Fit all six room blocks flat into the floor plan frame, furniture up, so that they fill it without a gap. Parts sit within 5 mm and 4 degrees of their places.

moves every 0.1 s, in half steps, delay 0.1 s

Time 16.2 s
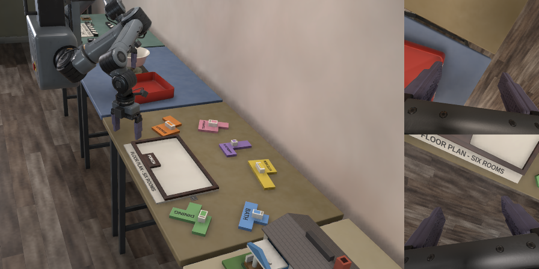C530 R443716612505600501586497449094e440629684 L416711759500600491426494433094e376628829

hold
R500498500 L500498500
R500490500e500490500 L500490500e500490500
R500480500e500480500 L500480500e500480500
R502472499e500470500 L500472500e500470500
R500464500e500464500 L500464500e500464500
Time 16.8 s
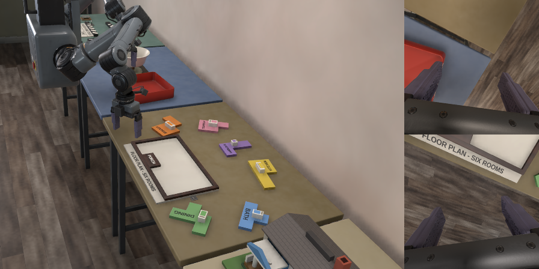C530 R443713612505600501586497449094e440627684 L416709759500600491426494433094e376626829

R500456500e498458501 L500456500e500458500
R500450500e497456502 L500450500e497456500
R500454500e498458501 L500454500e497458500
R500458500e498460501 L500458500e500460500
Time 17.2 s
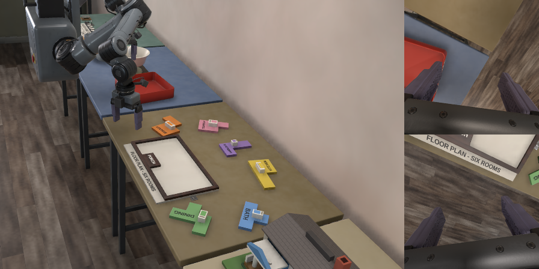C530 R443703612505600501586496449094e440618684 L416699759500600491426494433094e375617829

R500462500e500462500 L500462500e500462500
R500462500e500462500 L500462500e500462500
R500464500e502462499 L500464500e500462500
R500460500e500460500 L500460500e500460500
